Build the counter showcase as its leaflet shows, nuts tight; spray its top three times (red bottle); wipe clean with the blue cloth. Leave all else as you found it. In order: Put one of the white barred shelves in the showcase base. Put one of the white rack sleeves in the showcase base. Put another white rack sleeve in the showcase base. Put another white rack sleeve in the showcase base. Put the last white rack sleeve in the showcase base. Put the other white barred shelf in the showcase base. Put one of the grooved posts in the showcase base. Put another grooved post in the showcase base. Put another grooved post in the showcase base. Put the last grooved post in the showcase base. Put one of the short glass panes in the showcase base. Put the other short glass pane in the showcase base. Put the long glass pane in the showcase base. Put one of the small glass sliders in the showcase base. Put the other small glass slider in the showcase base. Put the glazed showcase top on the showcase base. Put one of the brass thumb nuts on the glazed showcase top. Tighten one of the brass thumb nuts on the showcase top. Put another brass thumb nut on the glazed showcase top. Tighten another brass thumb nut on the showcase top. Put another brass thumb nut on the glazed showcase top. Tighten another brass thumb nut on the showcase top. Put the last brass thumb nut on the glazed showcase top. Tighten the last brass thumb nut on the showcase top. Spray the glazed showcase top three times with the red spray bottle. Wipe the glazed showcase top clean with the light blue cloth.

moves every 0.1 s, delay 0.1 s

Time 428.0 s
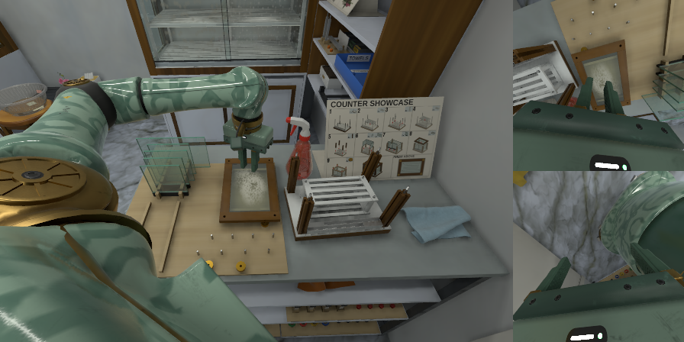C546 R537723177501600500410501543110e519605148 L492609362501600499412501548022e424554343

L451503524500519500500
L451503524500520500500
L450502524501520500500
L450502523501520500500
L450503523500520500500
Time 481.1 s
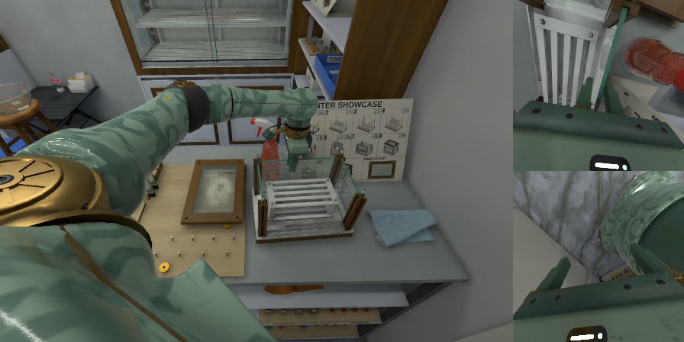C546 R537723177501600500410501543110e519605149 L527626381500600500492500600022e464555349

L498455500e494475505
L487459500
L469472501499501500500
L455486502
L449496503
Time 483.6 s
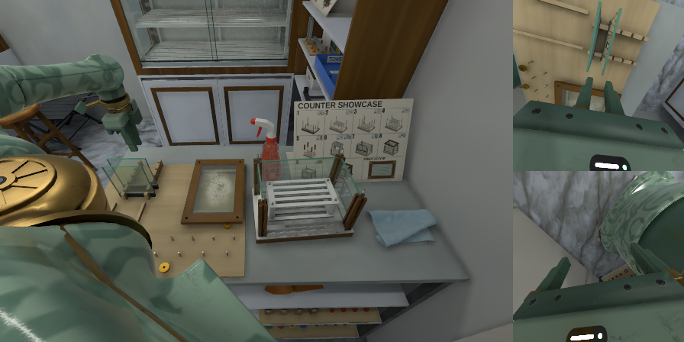C546 R537723177501600500410501543110e519604149 L406613388501600499499501600022e393540320

L465514502
L484518501
L496515501
L500507500
hold
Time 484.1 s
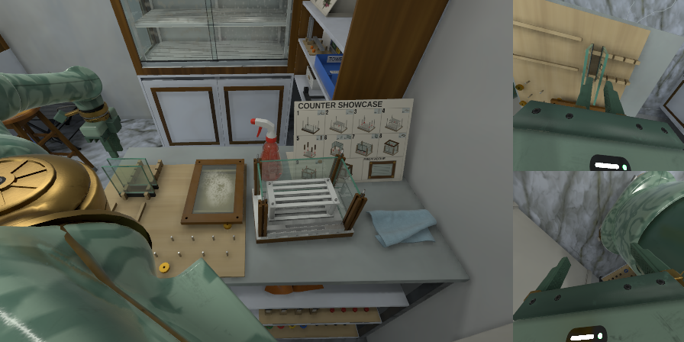C546 R537723177501600500410501543110e519604149 L391620389500600500499500600022e395541321

hold
hold
L500510502
L499519504
L499523504500500499500
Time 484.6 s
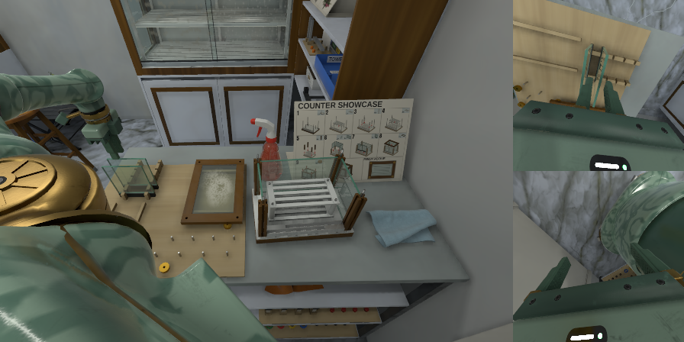C546 R537723178501600500410501543110e519604149 L391623390500600500499500600022e395542322

L499523502
L499519501501500500500
L500512500
L500506499
hold
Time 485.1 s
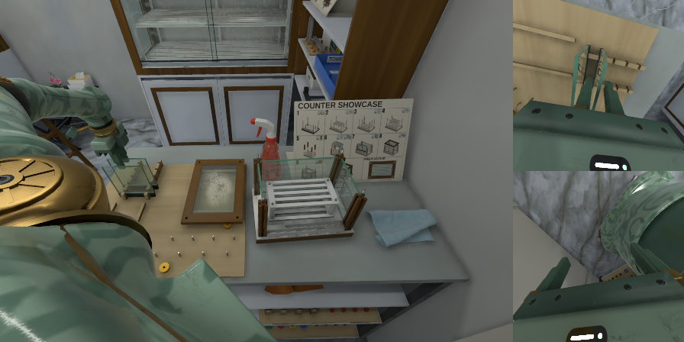C546 R537723177501600500410501543110e519604149 L391634390501600500499500600022e400545327

hold
L500499500500500500478
hold
hold
hold
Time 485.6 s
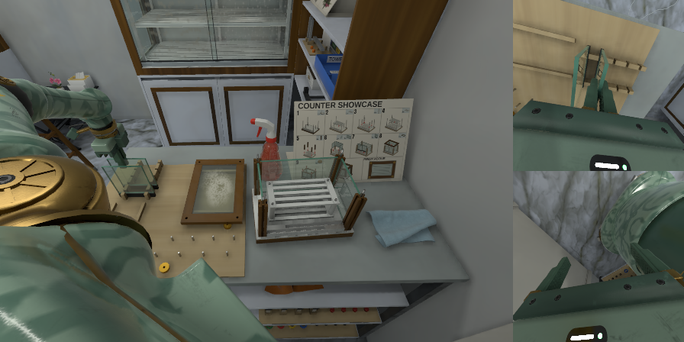C546 R537723177501600500410501543110e519604149 L391634390501600500499500600005e400545328

hold
hold
L501488500
L501475500
L501464499
L501456499
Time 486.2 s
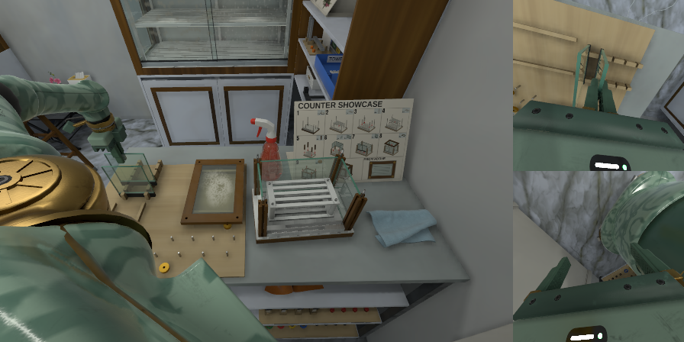C546 R537723177501600500410501543110e519604148 L391627390500600500499500600005e398543325

L501450500
L503448500
L510449497499500499500e493496491
L520453494e494498491
L534466491500499499500
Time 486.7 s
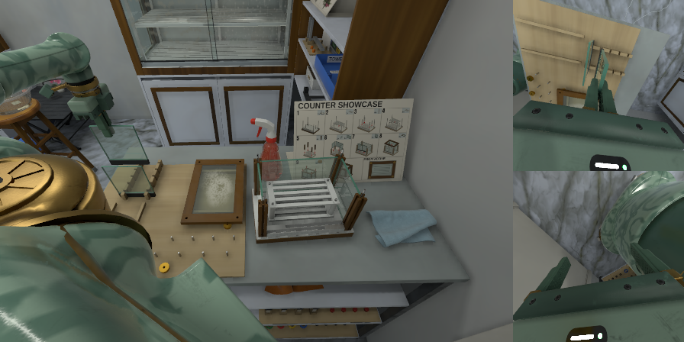C546 R537723177501600500410501543110e519604149 L394599390500600500500500600005e392539318

L546479488
L551489485
L553495484
L554497484499499499500
L554497484
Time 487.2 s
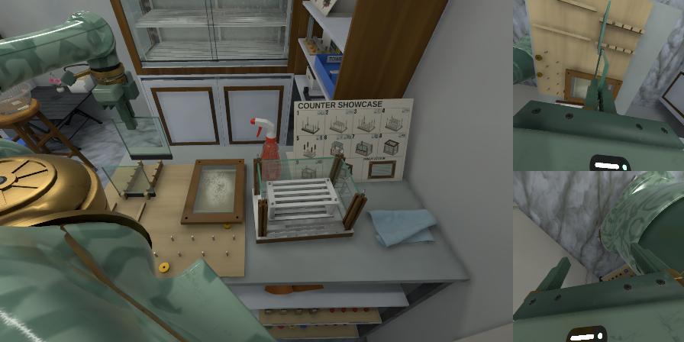C546 R537723177501600500410501543110e519604149 L422591381500600501498499600005e391536316

L554496484e508503512
L554496484
L554497484499499499500
L554497483
L554496483
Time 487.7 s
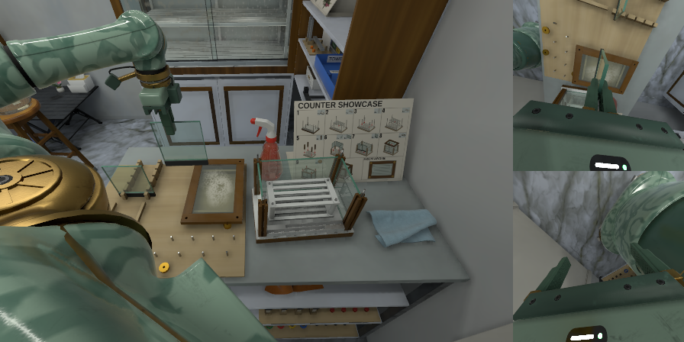C546 R537723177501600500410501543110e519604148 L447589373500600501496499600005e395537321

L553496484499500500500
L552496484
L552497484
L552497484500499500500e533506526
L553496484
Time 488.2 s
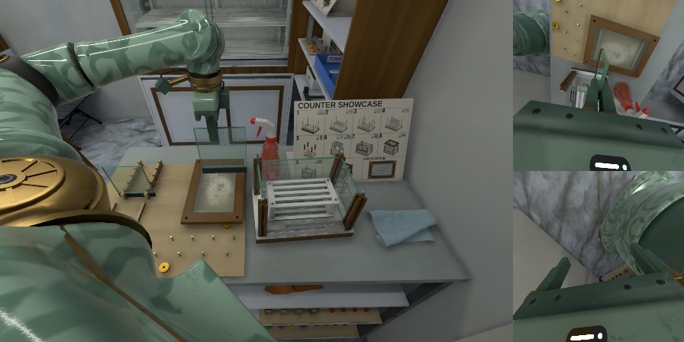C546 R537723177501600500410501543110e519604148 L476588364500600500496500600005e409542335

L553495485
L551496484
L551495484500499499500
L552496484
L552496485
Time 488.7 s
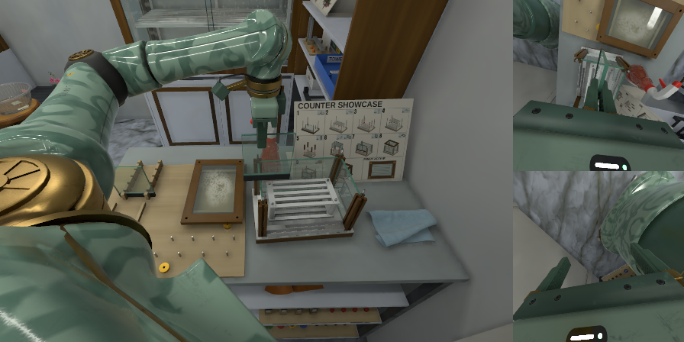C546 R537723177501600500410501543110e519605149 L505586356500600500494500600005e432544347

L551496485500500500500
L551497485500499500500
L550500485
L543511487
L533522490
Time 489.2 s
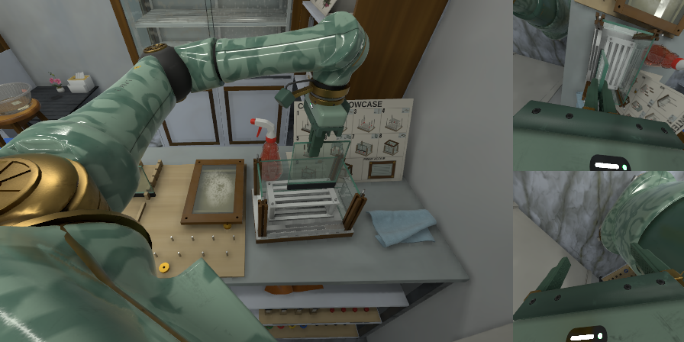C546 R537723177501600500410501543110e518605149 L535587346499600499493501600005e464544350

L520531494
L509536497
L502539499
L499540500
L498539500e497528495
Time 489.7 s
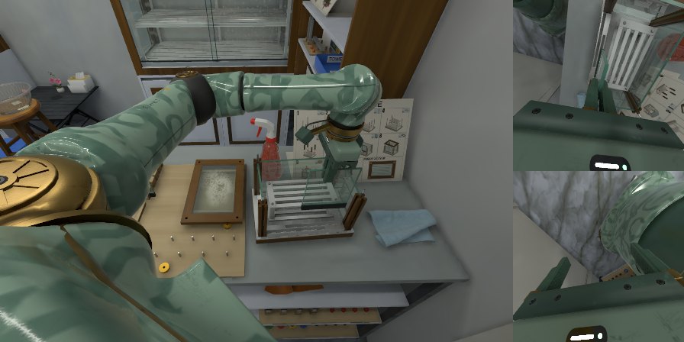C546 R537723177501600500410501543110e519604149 L541605344500600499493501600005e469553348

L498538500501500500500
L498533501
L499525501
L499513500
L498504500
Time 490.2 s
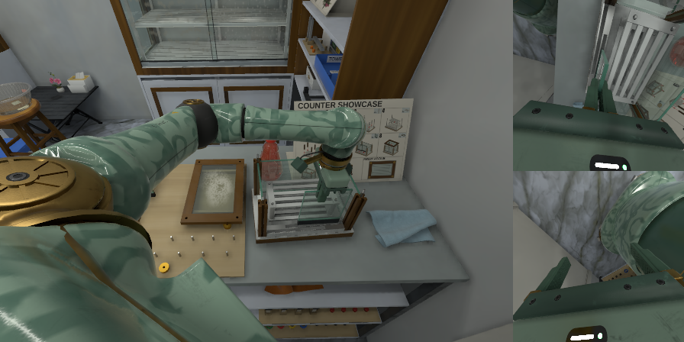C546 R537723177501600500410501543110e519604148 L541622344500600500493500600005e469565345

hold
hold
L503500497505500500500
L507502493510500500500
L507502491510500500500
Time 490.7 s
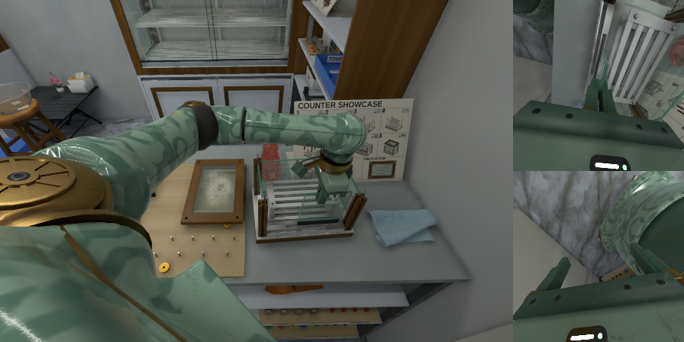C546 R537723177501600500410501543110e519604148 L542623343500600508493492599005e471566345

L506502492508500500500
L503502496
L501502499501500500500
L500501499
L500500497
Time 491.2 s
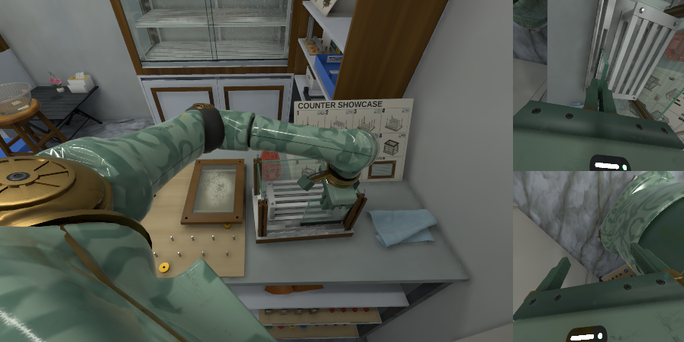C546 R537723177501600500410501543110e519604149 L544624341500599515492485599005e473566344

L500500496
L500500497
L500500501496500500500
L499500505492500499500
L499501510489500499500
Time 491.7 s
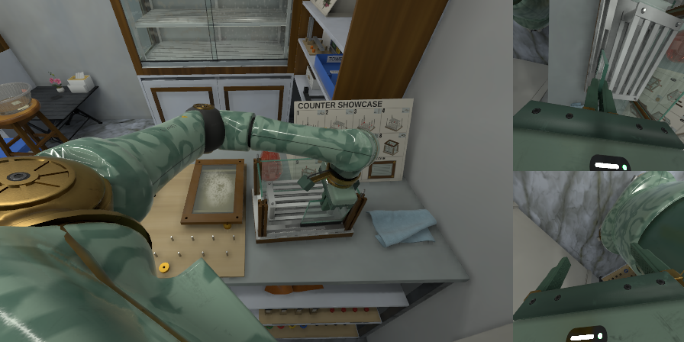C546 R537723177501600500410501543110e519604149 L544625341499599512492488599005e473566344

L499502512489500499500
L499501508493500499500
hold
hold
hold
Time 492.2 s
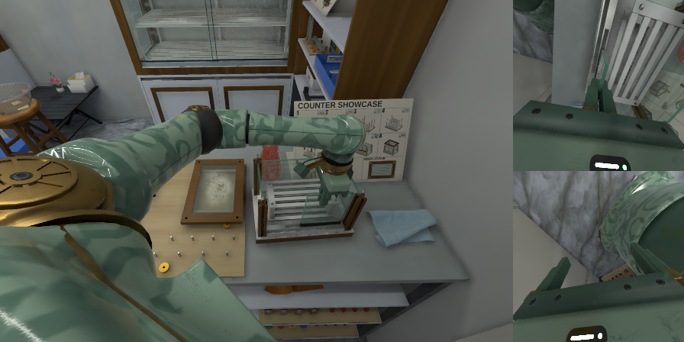C546 R537723177501600500410501543110e519604149 L544625345501600499492501600005e471567344

L500502500
L500506500
L501506500
L501505500
hold
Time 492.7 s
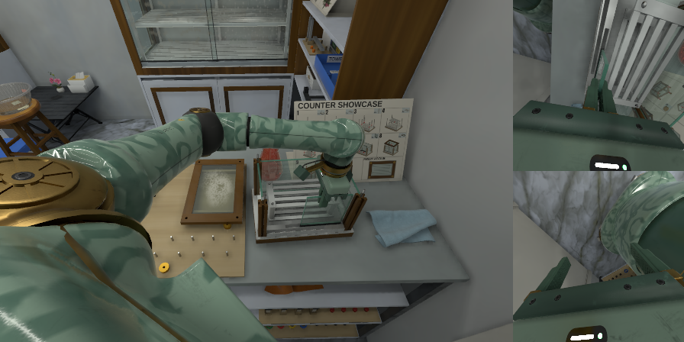C546 R537723177501600500410501543110e519604149 L544628345501600499492501600005e471568344

hold
hold
L500503500500500500517
hold
hold
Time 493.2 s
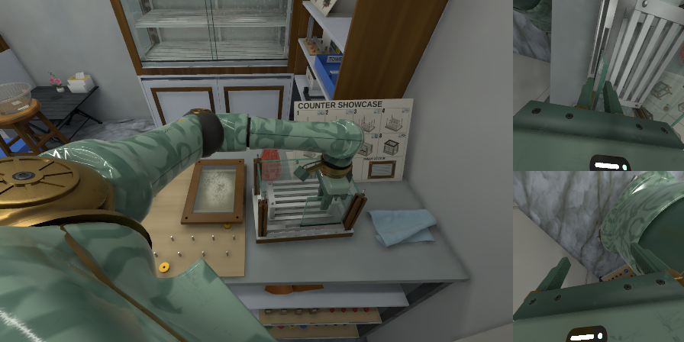C546 R537723177501600500410501543110e519604149 L544629345501600499492501600022e472569344

hold
L499491499
L499478499
L495467501
L487462504
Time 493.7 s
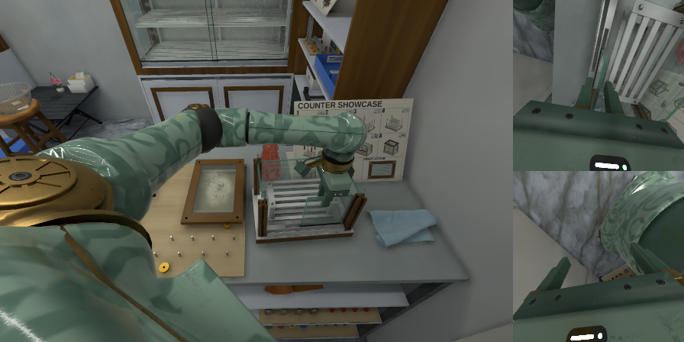C546 R537723177501600500410501543110e519604149 L544622345501600500492500600022e471567345

L473470506
L458486509
L450497512499501501500
L447500512
L447501511
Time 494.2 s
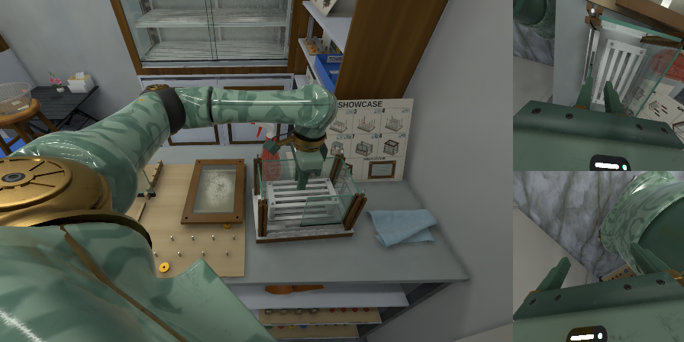C546 R537723177501600500410501543110e519604149 L524612350501600500493500600022e454559349

L447501511500501500500
L447500512
L447500512
L448501512499501501500
L448500512
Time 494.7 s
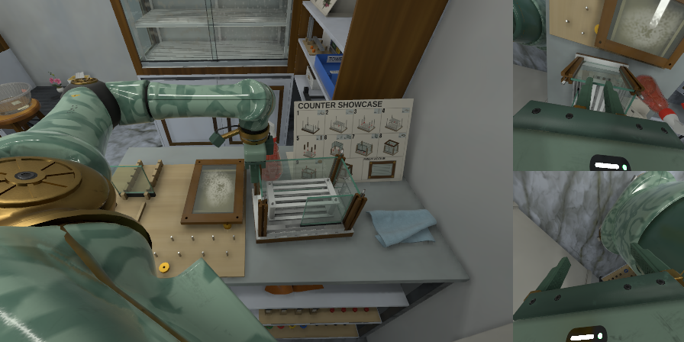C546 R537723177501600500410501543110e519604149 L492613357501600500495500600022e422552342

L448500511
L448500511
L448500512500501500500
L448499512
L448499512
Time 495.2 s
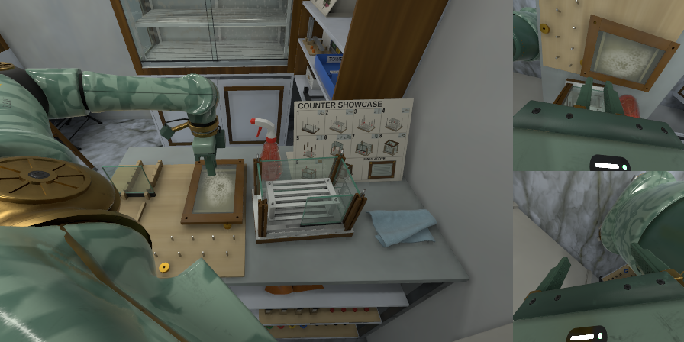C546 R537723177501600500410501543110e519604149 L464613364501600500496500600022e402541330

L448500511
L448500511500501500500
L447500512
L448500512
L448500511e490494485
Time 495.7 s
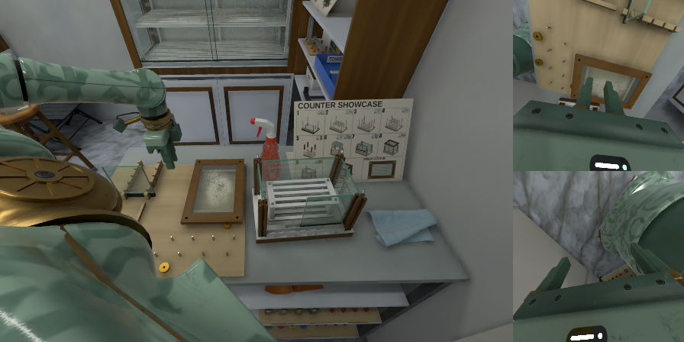C546 R537723177501600500410501543110e519604149 L438613370501600499497501600022e394532320

L448499511501501501500
L448499511
L448500511
L449500512500501500500
L451502511
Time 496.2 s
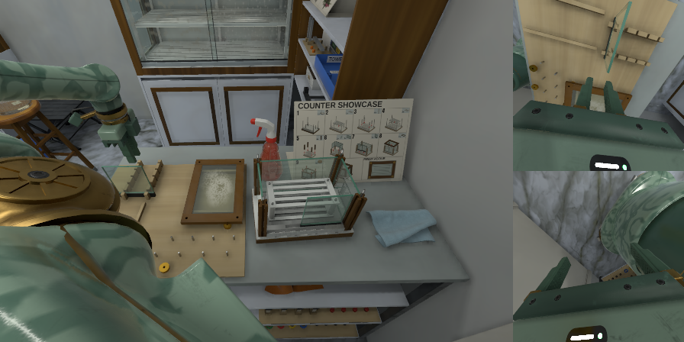C546 R537723177501600500410501543110e519604149 L409613377501600499498501600022e390530314

L453506510
L464512508
L482518504
L496517501
hold
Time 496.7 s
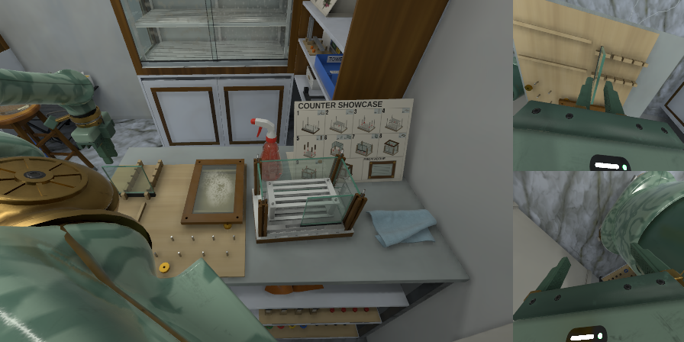C546 R537723177501600500410501543110e519604149 L391620381501600499499501600022e392534317

hold
L500500500500500501500
L500500500
hold
L501505500
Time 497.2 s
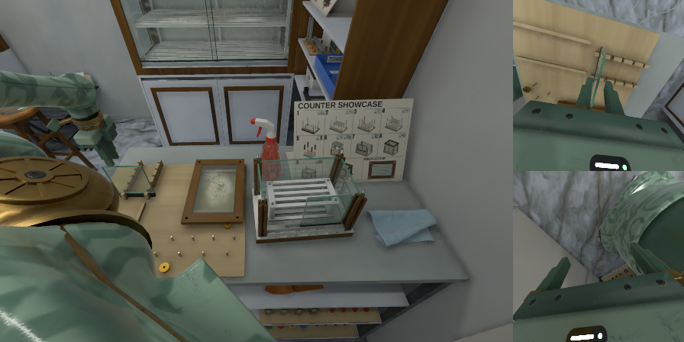C546 R537723177501600500410501543110e519604149 L391621381500600499499501600022e392534317

L501514500501501500500
L501522501
L501525501501500500500
L501522500
L500516500
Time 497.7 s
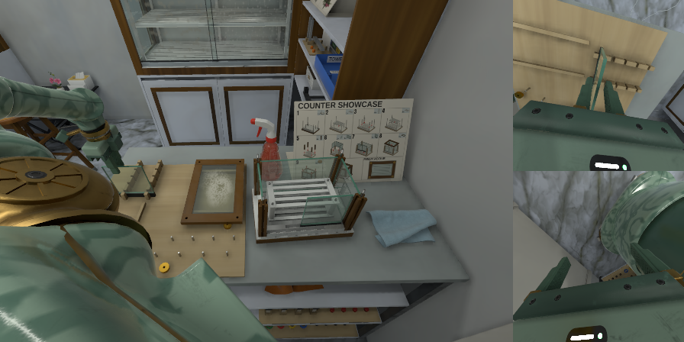C546 R537723177501600500410501543110e519604149 L391631382501600500500500600022e394537320

L499510500
hold
hold
hold
L501499499500500501478
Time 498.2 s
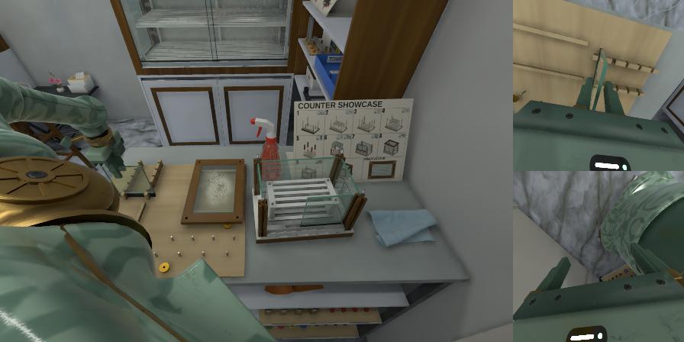C546 R537723177501600500410501543110e519604149 L391635382501600500499500600022e395539322

hold
L500500500500500500500
hold
hold
hold
L500488500
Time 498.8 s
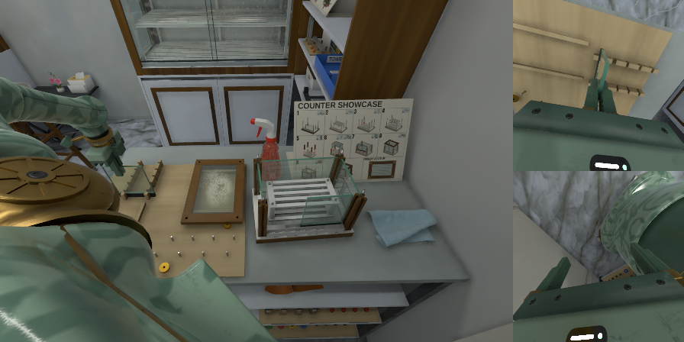C546 R537723177501600500410501543110e519604149 L391635382500600500499500600005e395539322

L501476500
L505465498500503499500
L512460496500507499500e488488481
L529466492500517499500
L543476488500526499500
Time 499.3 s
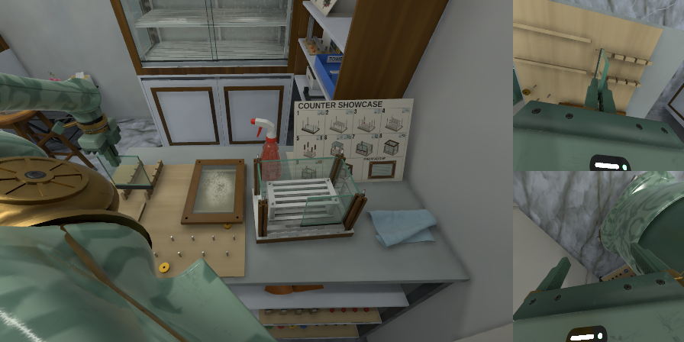C546 R537723177501600500410501543110e519604149 L394621381500600500505500600005e391534316

L550482486500531499500
L551483485499531499500
L551483485499531499500
L551483485499531499500
L551482485500531499500
